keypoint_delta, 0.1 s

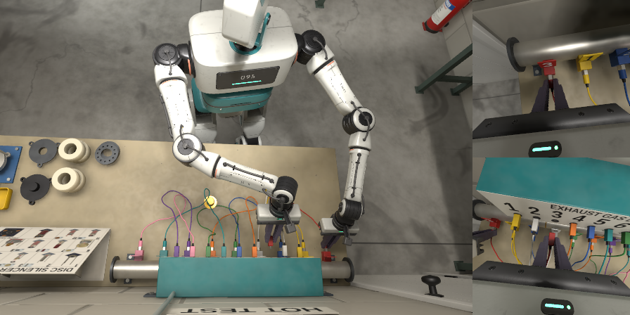R 209 994 51, 1 89 -45, -100 1 -1, 15. L 463 1144 35, 0 91 -40, -100 0 1, 12. Base. Camera 1214, 9 94 32, 100 -9 0

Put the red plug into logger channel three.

R500501498496501501505501501 L499501500511498496492498496 B500500500
